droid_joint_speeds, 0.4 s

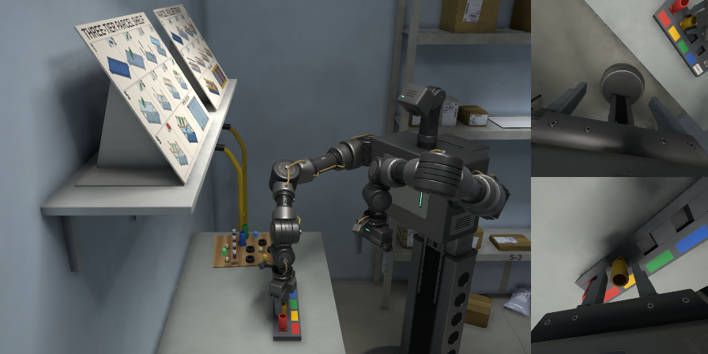R joints 87 3 -116 71 -64 6 36, 566 -76 58, 0 0 -100, -84 -55 0, 44. L joints 119 17 -103 134 -68 17 -153, 369 117 286, 0 0 -100, 0 -100 0, 110. Torso joints 748. Base. Camera 1267 1041 1060, -46 -80 -37, -87 50 -1

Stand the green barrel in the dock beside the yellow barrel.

[0.07, 0.03, 0.05, 0.09, -0.06, 0.02, 0.04, 0.60, 0.00, 0.00, 0.00, 0.00, 0.00, 0.00, 0.00, 0.00, 0.000, 0.000, 0.000, 0.000]
